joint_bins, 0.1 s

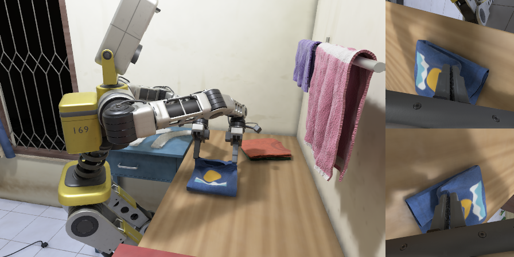R joints 95 -11 -130 44 -65 105 76, 477 -86 71, -31 -55 -78, -38 -67 63, 4. L joints 71 35 -83 106 -73 65 -148, 342 -2 72, -32 -56 -76, 38 66 -65, 3. Torso joints 325. Base. Camera 14 -921 563, 30 88 -36, 95 -32 1

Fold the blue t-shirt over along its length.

126 125 127 123 128 130 126 38 128 129 128 127 129 129 127 37 128 128 128 128
